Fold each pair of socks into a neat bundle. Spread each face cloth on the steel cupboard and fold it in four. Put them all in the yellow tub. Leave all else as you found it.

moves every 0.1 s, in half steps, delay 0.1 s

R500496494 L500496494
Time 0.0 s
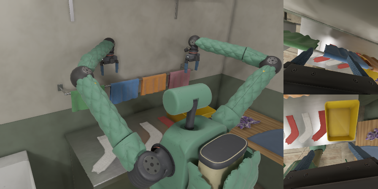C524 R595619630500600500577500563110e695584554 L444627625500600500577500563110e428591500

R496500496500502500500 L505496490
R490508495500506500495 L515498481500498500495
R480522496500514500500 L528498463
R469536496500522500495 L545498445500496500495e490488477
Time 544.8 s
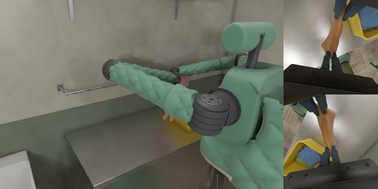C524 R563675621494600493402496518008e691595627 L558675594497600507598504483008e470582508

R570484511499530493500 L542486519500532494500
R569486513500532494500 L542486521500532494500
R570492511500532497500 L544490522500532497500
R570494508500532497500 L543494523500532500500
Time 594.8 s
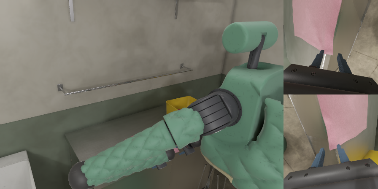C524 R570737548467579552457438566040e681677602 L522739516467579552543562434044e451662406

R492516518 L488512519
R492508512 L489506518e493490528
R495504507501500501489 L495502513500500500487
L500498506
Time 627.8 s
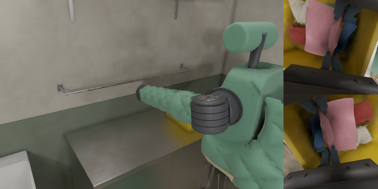C524 R629717639483596523463472589007e752611594 L604717628496596528537528411008e512626536

R505502493492500497527 L503502492492500497532
R505496490 L503494489
R505492487499500499506 L505490487500500500506
R506490486 L505490487499500499500
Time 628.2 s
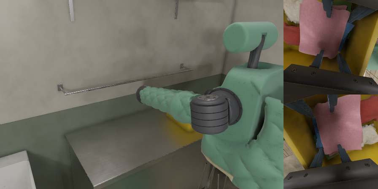C524 R630718637485598516462479590050e752611594 L605718627498598522537521409049e512627535

R505488487497500497500 L503488489496500498500
R505488490 L505488490496500498500
R503486492496500498500 L505486493496500498500
R505478493493500498500 L503478492493500498500
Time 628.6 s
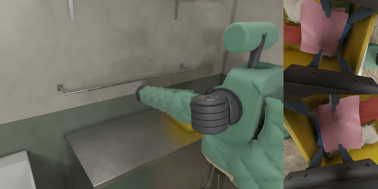C524 R631715635486598514462482591050e753610594 L606715625500598520537518409049e511627535

R503466492492500497500 L505466490492500497500
R502460493493500495500 L503460492492500497500e511494506
R500456494494500497500 L500456494493500498500
R502458496493500498500 L500456497493500498500
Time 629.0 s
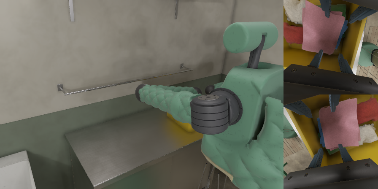C524 R631709635488599509462487591050e754608593 L606709624502599515538513408049e511624536

R501458499492500497500 L500458497493500495500
R499460501494500497500 L500460500494500497500
R499462501494500497500e469518526 L499462501493500498500
R499472501e468516527 L500472500
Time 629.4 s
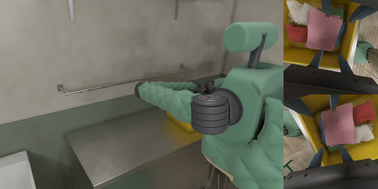C524 R631699635490599504461493592050e754606593 L606699624504599509538507408049e510619536

R500482500497500500500 L499482499
R500492497499500499500
L500496497
hold
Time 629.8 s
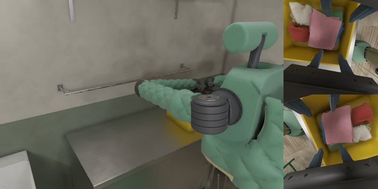C524 R631696635491600502461495592050e754605593 L606696625504600508538506408049e510618536

R500500497
hold
R503494497 L497494494
R507484496500500500503 L492486488499500499503
R512470495 L485470481
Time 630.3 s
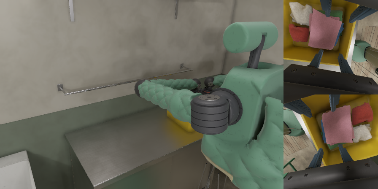C524 R631695636492600502461495592050e755604593 L605695625504600508538506408049e509618536

R514458492500500500506 L480458472500500500507
R522454491 L472452464e472484488
R529454490 L462454456
R532462487 L458464449
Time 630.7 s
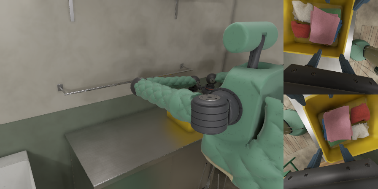C524 R635686634492600502461495592056e759600589 L600686619504600508538506408056e499612532

R535474484500500500504 L454474444500500500504
R535480484 L451478441
R533482483 L453480440e453500467
R535482482 L451484439e455500466
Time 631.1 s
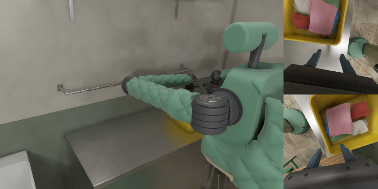C524 R642680632491600502461495592060e765594582 L590680607505600508538506408060e487609523

R533484480500502500504 L454486439499500501503e457502466
R533486480 L454486436e452502460
R532488479 L454488436
R532490479 L454490436
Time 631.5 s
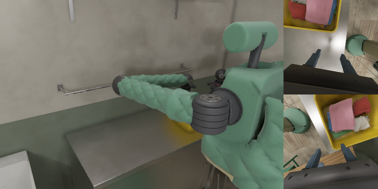C524 R648677629491600502462495592064e769590577 L581677596504600508538506408063e478606516

R533492477500500500506 L456492435499500499506
R532494476 L456494435
R532494476 L456496435
R531496477 L456496435e461504452
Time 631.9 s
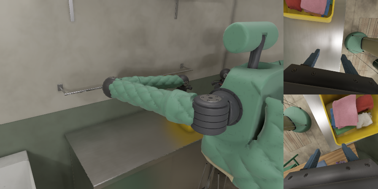C524 R656675624491600502462495592070e775583568 L570675581505600508538505408069e464606502

R531496477 L457496436e464500452
R529498478e492512512 L461498440
R523498481 L467500446
R516500485 L477502461
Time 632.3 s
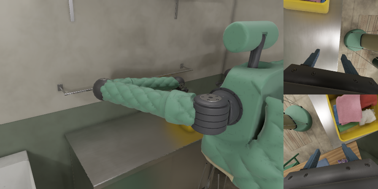C524 R662675620491600502462495592070e778580562 L562674568505600508538505408069e456605490

R510500490 L487500477
R506502495 L495502488
L499502496
hold
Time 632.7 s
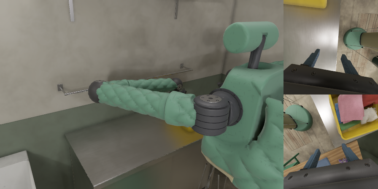C524 R663675618491600502462495592070e779579561 L559674564505600508538505408069e454605488

hold
hold
hold
hold
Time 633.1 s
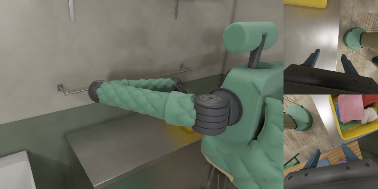C524 R663675618491600502462495592070e779578561 L559674564505600507538505408069e454604488

R502500496
hold
hold
R502500496
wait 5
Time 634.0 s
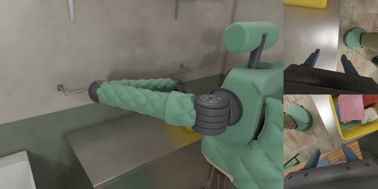C524 R663674618491600502462495592070e779578560 L559674564505600507538505408069e454604488

hold
hold
hold
hold
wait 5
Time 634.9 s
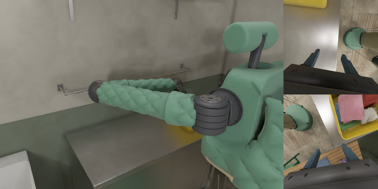C524 R663674618491600502462495592070e779578560 L559674564505600507538505408069e454604488

hold
hold
hold
hold
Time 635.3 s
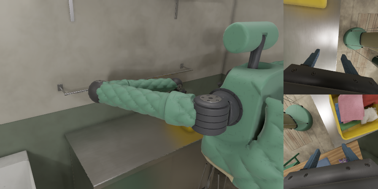C524 R663674618491600502462495592070e779578560 L559674564505600507538505408069e454604488

hold
